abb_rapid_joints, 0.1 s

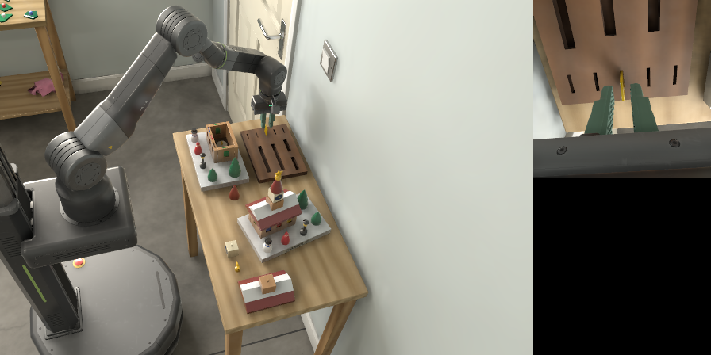R joints -26 62 59 0 59 117, 665 218 65, 0 0 -100, -100 1 0, 17. Torso joints 471. Base. Camera 210 -938 1273, 24 59 -77, 95 -30 7
MoveAbsJ [-25.6,61.8,59.4,-0.2,58.8,116.5], vmax, fine, tool0;
g_MoveTo 17.0;
Set_torso [471.3];
Set_base [0.0,0.0,0.0];

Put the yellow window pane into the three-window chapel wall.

MoveAbsJ [-25.7,62.5,59.4,-0.2,58.1,116.6], vmax, fine, tool0;
g_MoveTo 13.0;
Set_base [0.1,0.0,0.0];
